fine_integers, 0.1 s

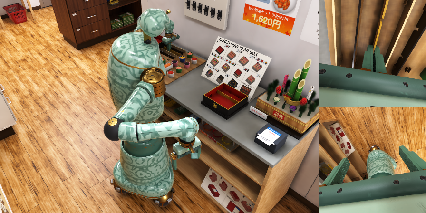R 165 -548 159, 1 0 -100, -94 -34 -1, 110. L 328 709 27, 0 0 -100, -83 -56 0, 2. Base. Camera -38 -1273 1112, 10 76 -65, 99 -16 -4
16470,-54757,15860,-25637,18032,-130,11000,32812,70871,2675,27707,-14751,79,228,0,0,0

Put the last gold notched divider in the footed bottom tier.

16475,-54757,15861,-25637,18032,-131,11000,32830,70761,3341,27708,-14748,72,0,9,5,-2
